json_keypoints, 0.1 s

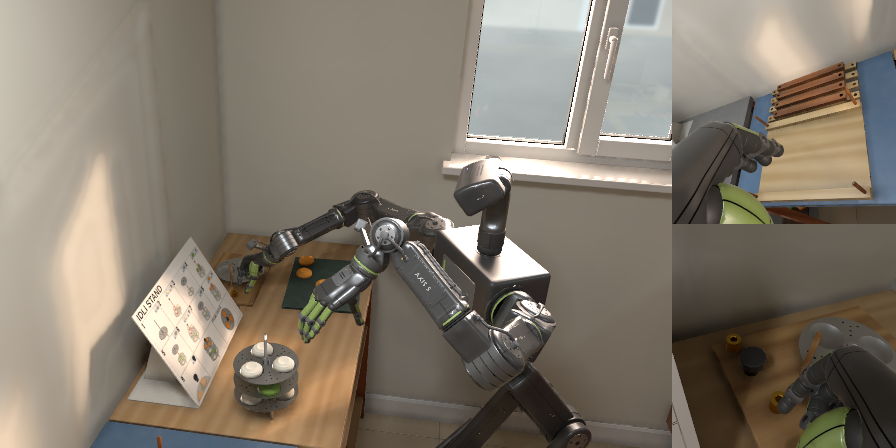R 534 -539 75, 39 10 -91, 24 -97 -1, 20, tips 15 22 125, 15 71 125, 7 44 74, -10 40 66, -21 39 60. L 502 201 423, 0 0 -100, -100 0 0, 96, tips 15 12 123, 21 -106 124, 4 -106 125, -13 -107 122, -28 -104 102. Base. Camera 869 1217 1194, -30 -84 -45, -94 33 3
{"right": {"points": [486.8, -551.5, 184.2, 529.1, -519.6, 74.7, 538.6, -558.3, 74.3], "thumb": [15.1, 22.5, 124.8], "index": [15.4, 71.3, 125.1], "middle": [6.6, 43.5, 74.3], "ring": [-9.6, 40.3, 66.2], "little": [-21.4, 39.2, 60.0]}, "left": {"points": [502.1, 201.4, 542.6, 443.8, 201.4, 422.8, 559.8, 201.6, 422.5], "thumb": [15.1, 12.0, 123.1], "index": [21.1, -105.7, 124.2], "middle": [4.0, -106.2, 125.3], "ring": [-12.5, -106.9, 121.5], "little": [-28.1, -104.4, 102.2]}, "base": [0.0, 0.0, 0.000]}

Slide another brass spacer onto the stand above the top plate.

{"right": {"points": [500.2, -585.4, 170.5, 545.5, -555.9, 61.5, 553.2, -594.8, 61.4], "index": [15.3, 71.3, 125.1], "middle": [6.5, 43.6, 73.8], "ring": [-9.6, 40.8, 65.4], "little": [-21.2, 38.8, 59.6]}, "left": {"points": [502.2, 201.6, 542.6, 443.9, 201.5, 422.8, 559.9, 201.6, 422.5]}}
